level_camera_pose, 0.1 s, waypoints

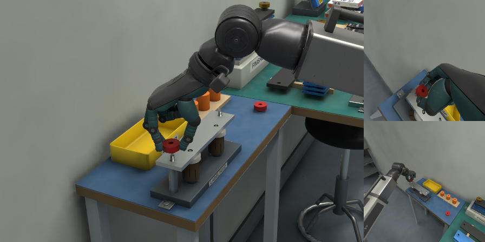R -34 459 818, 0 100 0, -98 0 22, 23, tips 14 29 121, 24 67 123, 6 66 122, -8 29 69, -17 30 60. Base. Camera 575, -2 45 89, 100 4 0
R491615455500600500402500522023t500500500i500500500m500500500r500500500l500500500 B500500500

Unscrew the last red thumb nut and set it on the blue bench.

R496610465500600501403499525008t502513496i498492498m500495498r500500495l501501498
